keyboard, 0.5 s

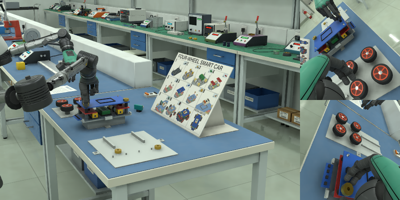R -264 468 1640, 1 100 -1, -16 1 99, 30, tips 15 24 124, 23 69 125, 6 69 125, -10 40 66, -21 39 59. L -394 446 1998, 0 100 0, -45 0 89, 31, tips 15 -23 124, 24 -70 125, 6 -70 125, -10 -40 66, -22 -39 60. Base. Camera 583, 0 27 96, 100 1 0

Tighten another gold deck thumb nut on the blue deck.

R> d1 q63 L> x1
